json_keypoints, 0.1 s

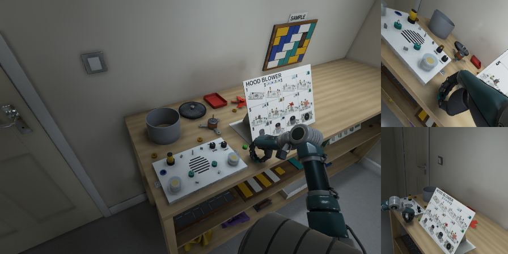R 254 -616 907, 5 0 -100, 100 -8 5, 14, tips 14 32 124, 24 60 126, 6 61 125, -10 41 57, -21 41 52. Base. Head -46 40. Camera 109 -68 1493, 53 -55 -64, -72 -69 0
{"arm": {"points": [248.0, -615.2, 1026.8, 236.9, -614.5, 906.1, 270.5, -617.0, 907.7], "thumb": [14.3, 31.6, 124.0], "index": [24.2, 60.1, 125.6], "middle": [6.0, 60.7, 124.8], "ring": [-9.7, 40.7, 57.0], "little": [-21.3, 40.8, 51.9]}, "base": [0.0, 0.0, 0.000], "head": [-0.806, 0.697]}

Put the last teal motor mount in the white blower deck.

{"arm": {"points": [267.1, -600.3, 1065.3, 262.7, -600.3, 944.9, 282.9, -601.9, 945.9], "thumb": [16.4, 40.7, 122.0], "index": [22.8, 54.7, 124.2], "middle": [6.5, 57.6, 123.8], "ring": [-10.5, 41.4, 56.5], "little": [-21.2, 41.5, 51.4]}, "base": [0.1, 0.1, 0.000]}
